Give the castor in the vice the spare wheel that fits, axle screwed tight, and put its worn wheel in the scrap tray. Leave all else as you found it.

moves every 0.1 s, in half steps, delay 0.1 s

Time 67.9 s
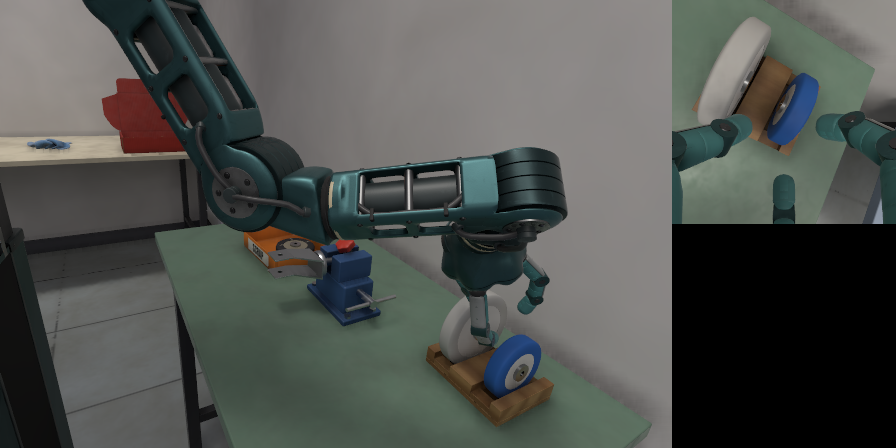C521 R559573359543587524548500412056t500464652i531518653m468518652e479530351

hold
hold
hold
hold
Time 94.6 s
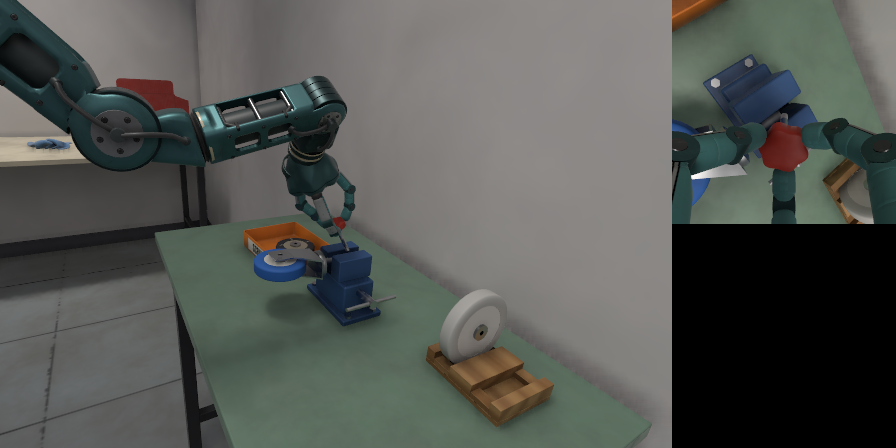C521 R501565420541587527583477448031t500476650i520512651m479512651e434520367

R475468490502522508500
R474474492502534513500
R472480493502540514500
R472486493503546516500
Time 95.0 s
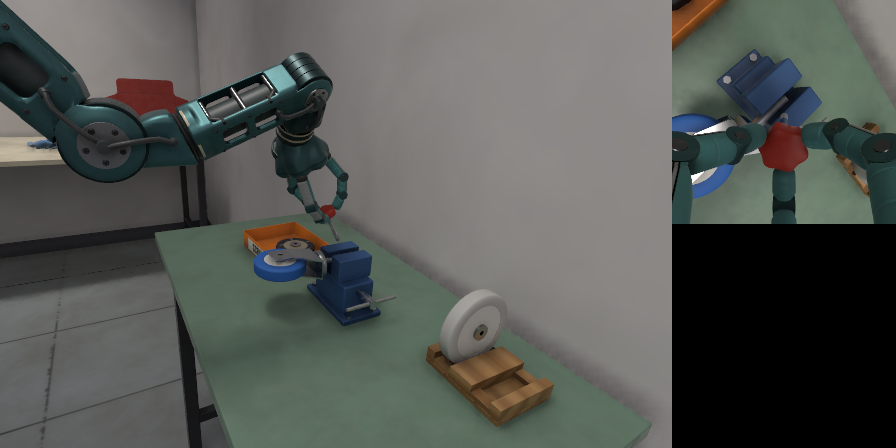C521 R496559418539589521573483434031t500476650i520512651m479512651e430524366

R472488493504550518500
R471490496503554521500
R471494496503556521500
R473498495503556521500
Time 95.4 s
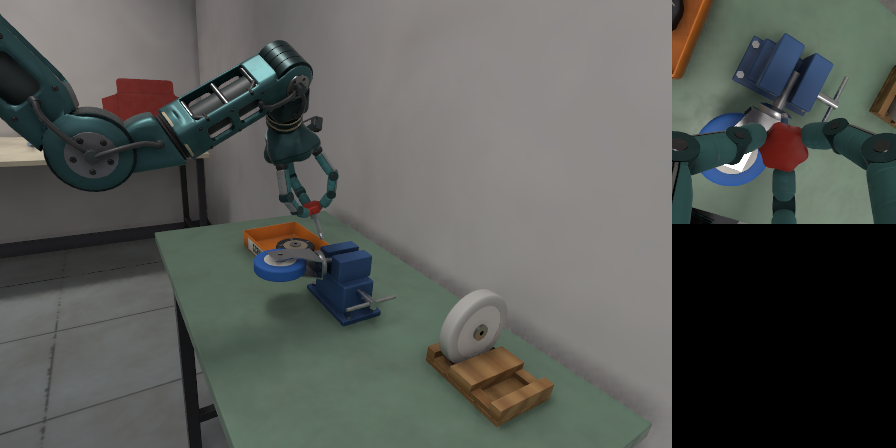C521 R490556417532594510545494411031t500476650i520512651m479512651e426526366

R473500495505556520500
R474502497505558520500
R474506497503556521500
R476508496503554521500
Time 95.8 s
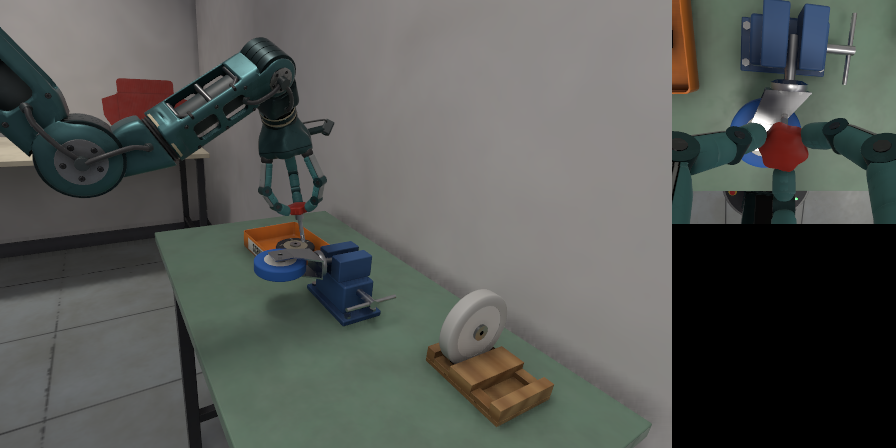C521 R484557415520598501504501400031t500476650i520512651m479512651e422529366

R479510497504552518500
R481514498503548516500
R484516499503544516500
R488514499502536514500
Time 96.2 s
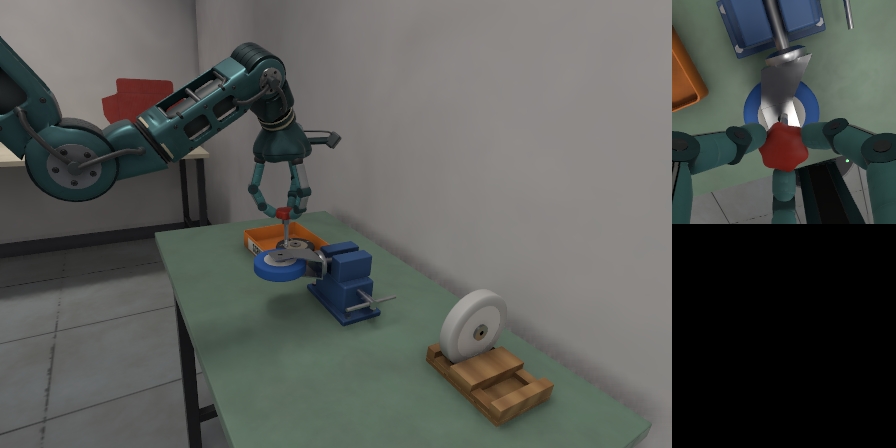C521 R479559415506600499467501406031t500476650i520512651m479512651e420530366

R491514500503526510500
R496508500502516504500
hold
R500500500500500500500
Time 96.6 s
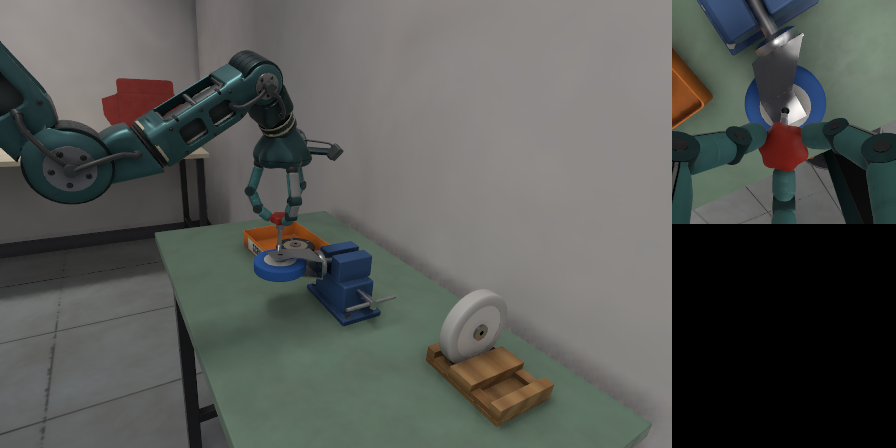C521 R477562415500600500451500413031t500476650i520512651m479512651e418531366

hold
hold
R499500498500500496500
R498502496503500492500
R498504496
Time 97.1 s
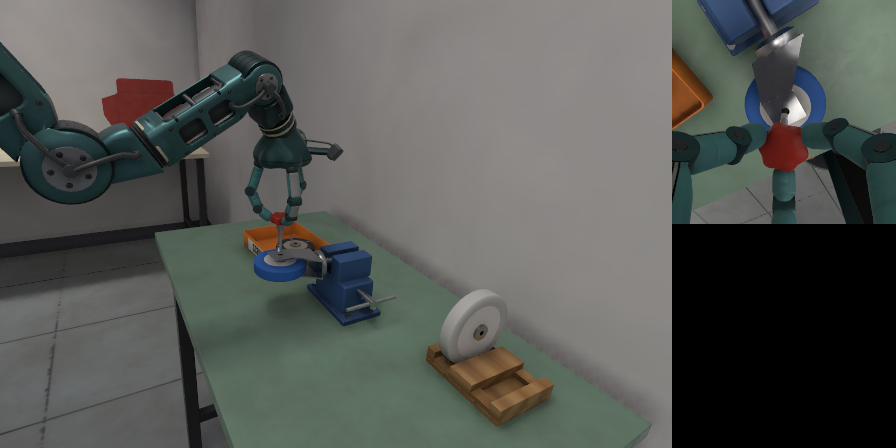C521 R477562415501600500451501413031t500476650i520512651m479512651e418531366

R499504498501500497500
R500506500
R500510500
R500512500
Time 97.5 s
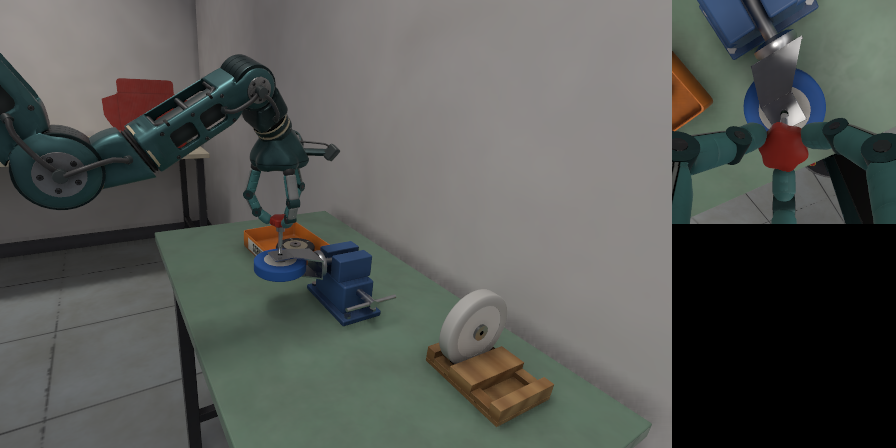C521 R477563414504600501451503413031t500476650i520512651m479512651e416533365

R500514500i472485482m527485483
hold
R500502500
Ri472485483m527485483
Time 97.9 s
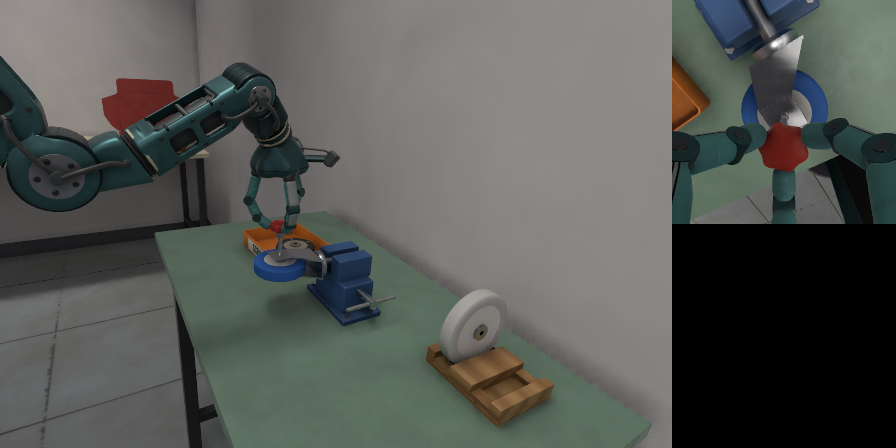C521 R477565414504600501451503413031t500476650i520512651m479512651e415533364

hold
R500500500500498500500
R500504500500486500500
R500508500500472500500
R500508500500466500500
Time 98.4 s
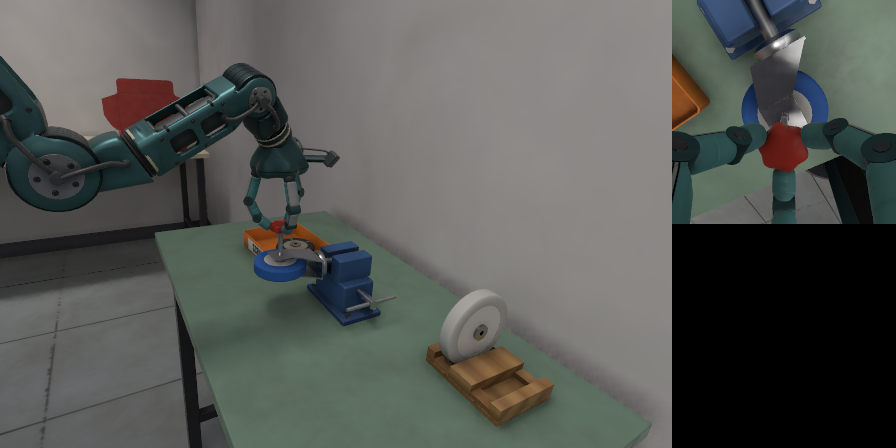C521 R477566414504600501453503412031t500476650i520512651m479512651e415533364

R502504499500466500500i472485483m528485483
R500504500501466502500i472485483m528485483
R500504500501464502500i472485483m528485483
R500504500500464500500i472485483m528485483
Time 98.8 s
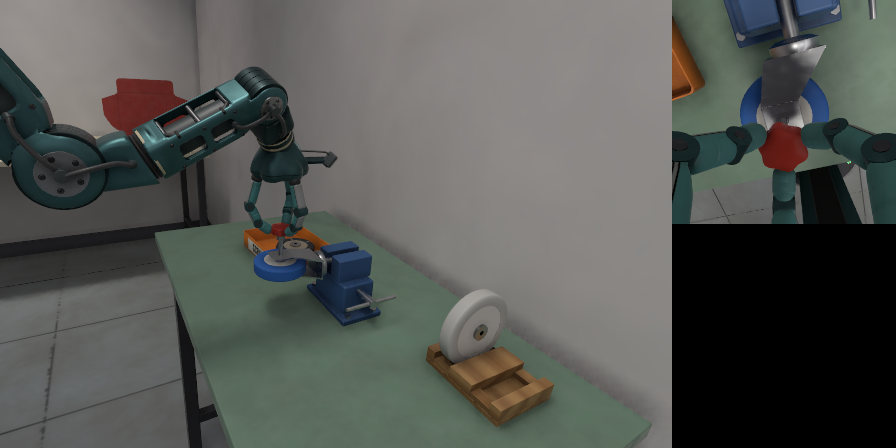C521 R478567414504600502476503403031t500476650i520512651m479512651e418532364

R500502500502466499500i472485483m527485483
R499504498501466502500i472485483m528485483
R499504498501466502500i472485483m528485483
R500504500500466500500i472485483m528485483
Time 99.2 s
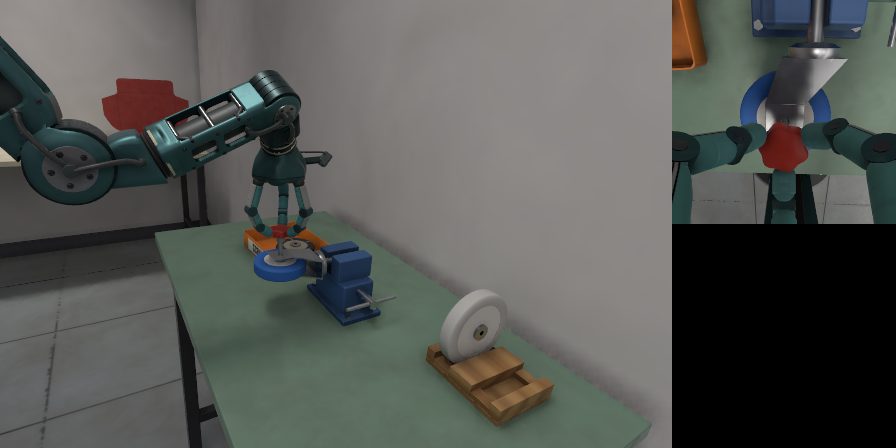C521 R477568414502600504506504400031t500476650i520512651m479512651e421530364

R500506500500468500500i472486483m528485483
R500506500500480500500i472486483m528485483
Ri472486483m528485483
Ri472486483m528485483
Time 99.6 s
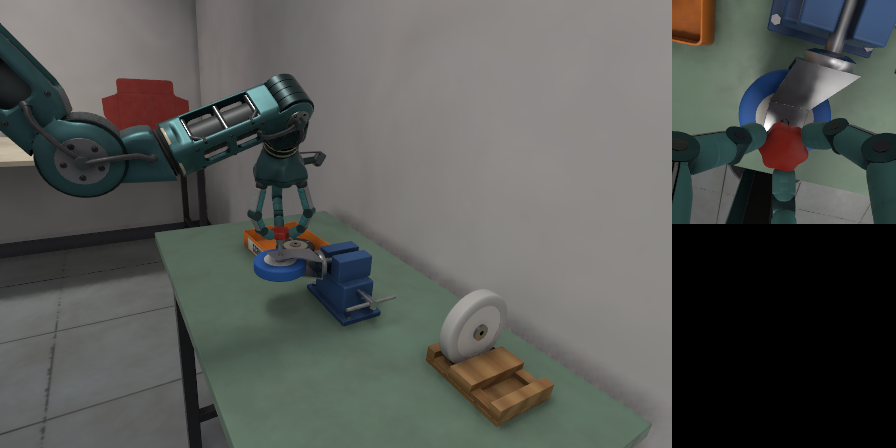C521 R477569414502600504526504404031t500476650i520512651m479512651e424528365

Ri472486483m528485483
R497500499500498500500i472486483m528485483
R500508500500486500500i472486483m528485483
R500516500500472500500i472486483m528485483
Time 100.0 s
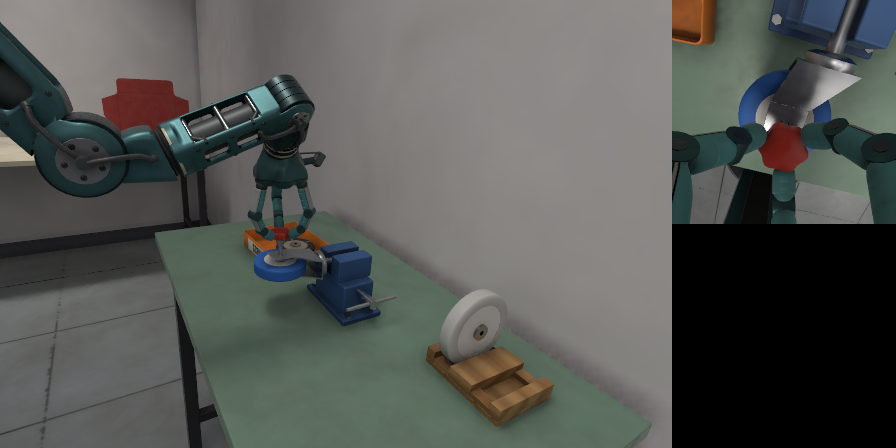C521 R477569414502600504527504404031t500476650i520512651m479512651e424528365

R500516500500466500500i472486483m528485483
R500514500500468500500i472486483m528485483
R500512500498480501500i472486483m528485483
R500510500i472486483m528485483
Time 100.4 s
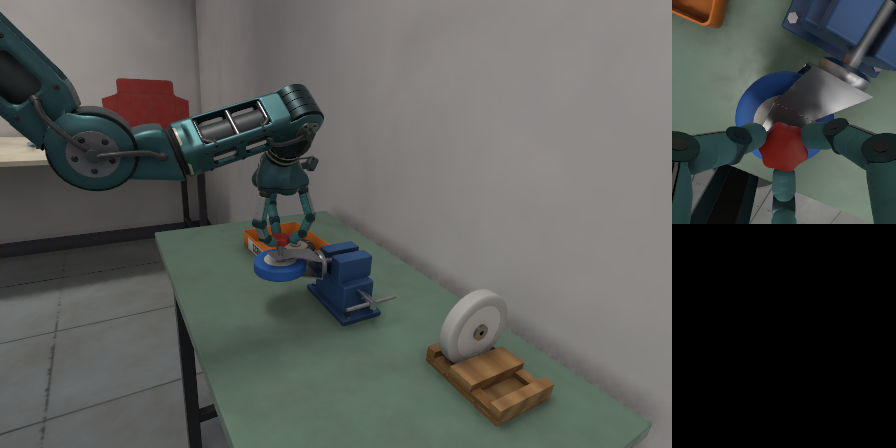C521 R477573414501600505548504412031t500476650i520512651m479512651e427526366

R500506500500498500500i472486483m528485483
Ri472486483m528485483
Ri472486483m528485483
Ri472486483m528485483
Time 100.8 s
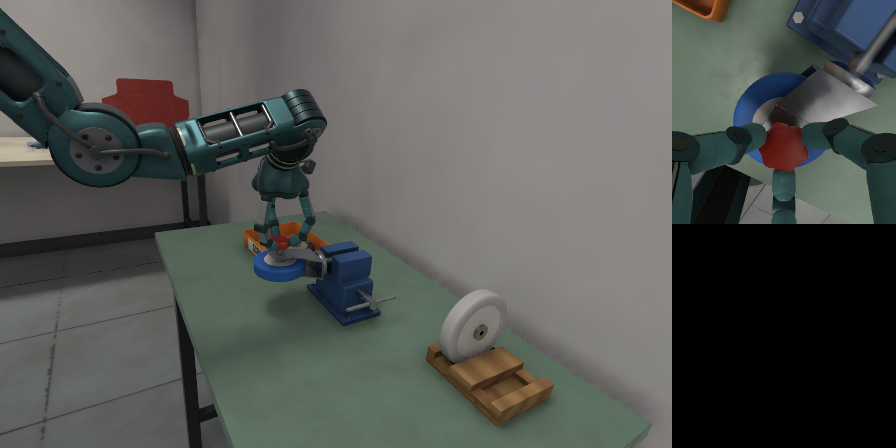C521 R477574414501600505551503414031t500476650i520512651m479512651e428525366

R500500500501506502500i472486483m528485483
R500500500499536503500i472486483m528485483
R500500500499566503500i472486483m528485483
R498500501501582502500i472486483m528485483
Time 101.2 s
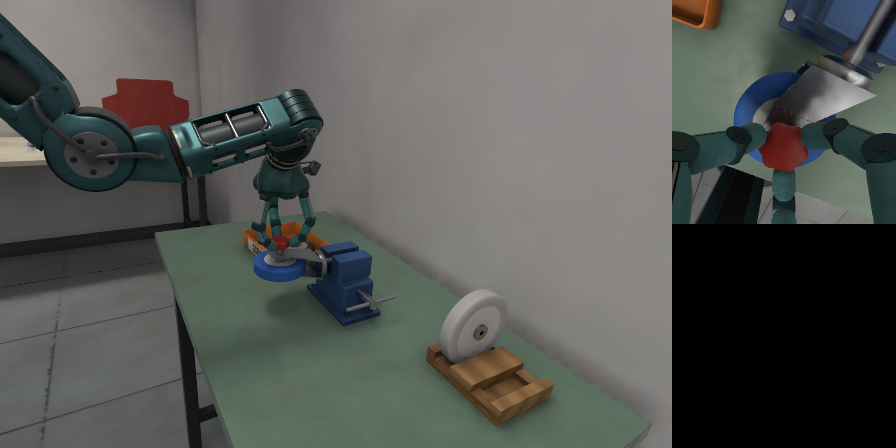C521 R477574414500600504542504409031t500476650i520512651m479512651e427526366

R498500501502586504500i472486483m528485483
R500500500500586504500i472486483m528485483
R500500500500584504500t500515493i478489488m522488488
R498500501501584502500t500505498i492496497m508496497
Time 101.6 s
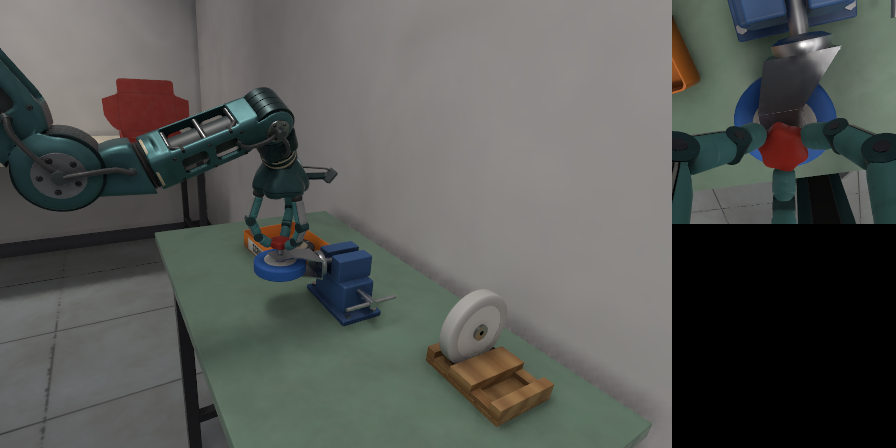C521 R477574414500600504473504404031t500476650i520511650m479512651e418532363

R498502501499580503500t500499500i501500500m500500499
R499504503495550504500t500499500m499500500
R499506503493518503500t500498500i501501500m499501500
R501506502494502501500t500498500i501501500m498501500
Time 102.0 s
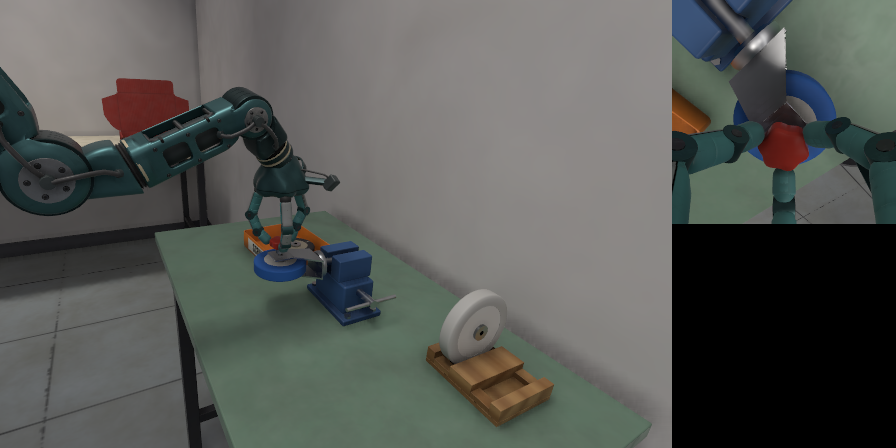C521 R477574414500600502434502425035t500474651i522513651m477513651e413534363

Rt500498500i501501500
hold
Rt500501500
R499500498500494500500t500501500
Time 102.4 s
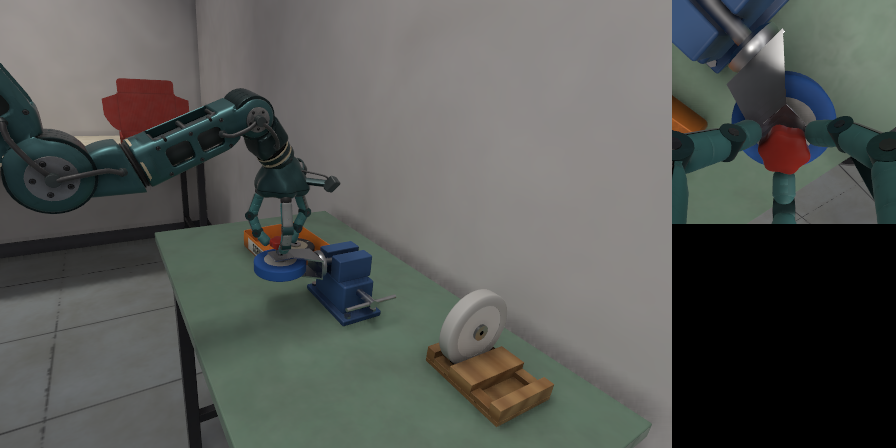C521 R477575414500600500434500425039t500472651i524514651m476514651e413534364

R499500498498454501500
R500502500499412503500
R500500500501392502500
R502500499503388501500t500497501i501501501m499501501
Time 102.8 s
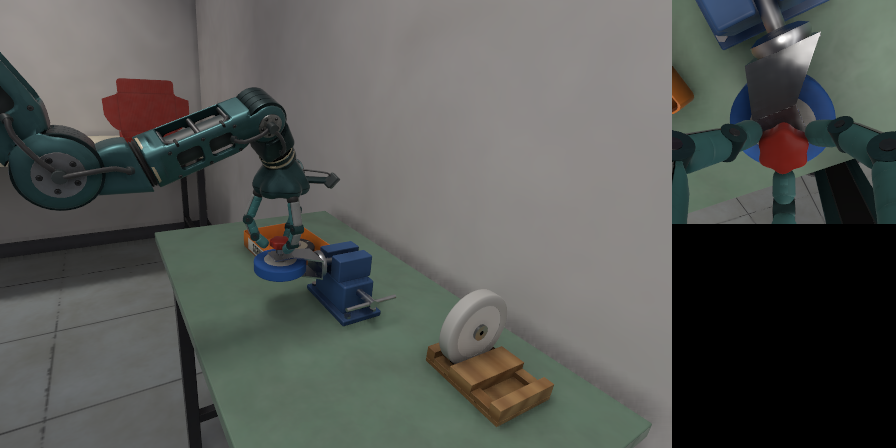C521 R477575414499600499471499404039t500472651i524514651m476514651e416532364

R502500499503388501500t500497502i503502502m498501502
R501498502503388501500t500496501i500500501m500500501
R501498502500388500500t500498501i497498501m503498501
R501498502500402500500m504497500
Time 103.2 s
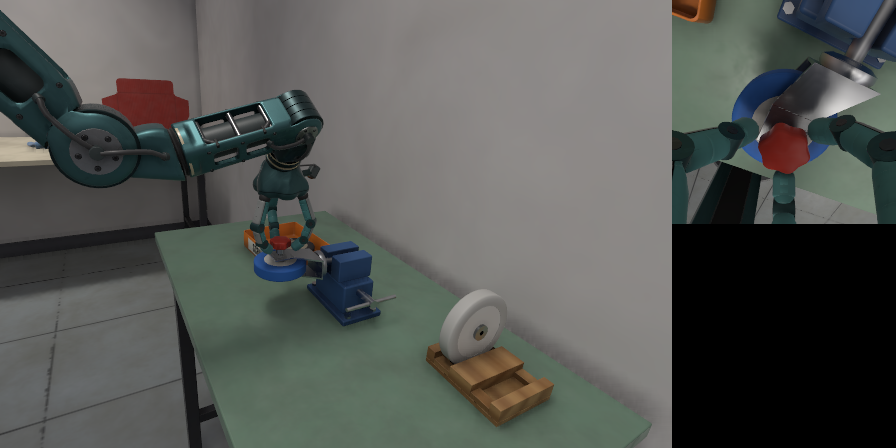C521 R477575414500600500551500414043t500469652i525515652m474515652e427526367

R501500502500480500500t500504499i495497498m505497498
R500500500500564500500t500515495i484491492m516491492
R499500498500606500500t500523490i474485484m527485484
R497498499500614500500t500522489i472484481m530483481
